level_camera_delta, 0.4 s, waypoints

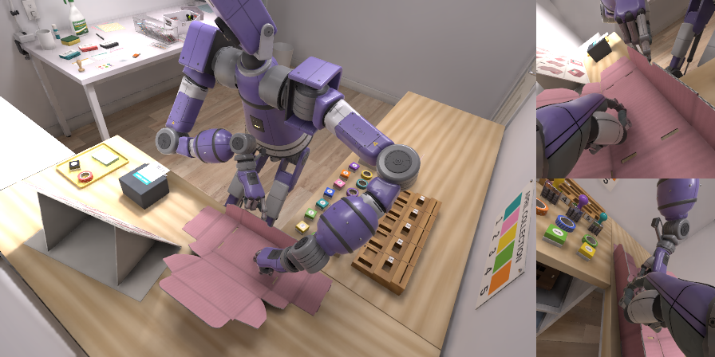R 13 787 670, -13 97 -19, 49 -11 -87, 0, tips 33 78 94, 30 108 122, 5 40 64, -10 38 59. L 85 824 466, 5 100 -3, 86 -6 -51, 0, tips 33 -78 94, 29 -111 121, 6 -40 64, -10 -38 58. Base. Camera 838, 6 69 72, 100 -9 0

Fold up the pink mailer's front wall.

R477503466513500491500i495505498m500500500r500500500 L503513500496500494500t500500500i499508503m500500500r500500500 B500500500
